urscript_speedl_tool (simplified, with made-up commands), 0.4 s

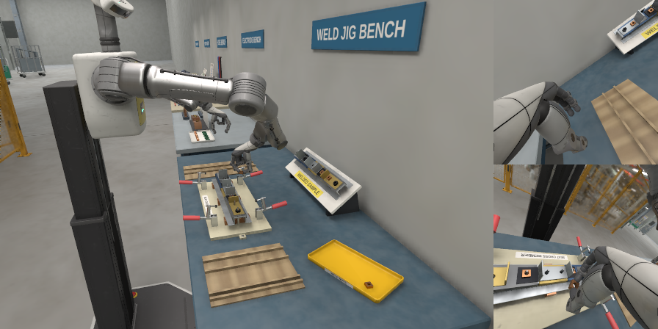R -34 510 1233, 0 100 0, -90 0 43, 5, tips 17 36 122, 18 66 123, 7 49 67, -12 46 60. L -165 463 1757, 0 100 0, -95 0 -31, 50, tips 13 -18 134, 26 -83 136, 7 -84 136, -11 -44 71. Base. Camera 649, -1 36 93, 100 3 0

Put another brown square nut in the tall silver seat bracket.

right: speedl(in_tool([-0.122, 0.209, 0.005, 0.01, 0.01, -0.99]), a=5)
right: rq_move(255)
right: set_thumb([0.000, 0.000, 0.000])
right: set_index([0.000, 0.000, 0.000])
right: set_middle([0.000, 0.000, 0.000])
right: set_ring([0.000, 0.000, 0.000])
left: speedl(in_tool([0.000, 0.000, 0.000, 0.00, 0.00, 0.00]), a=5)
left: rq_move(133)
left: set_thumb([0.000, 0.000, 0.000])
left: set_index([0.000, 0.000, 0.000])
left: set_middle([0.000, 0.000, 0.000])
left: set_ring([0.000, 0.000, 0.000])
set_base([0.000, 0.000, 0.000])
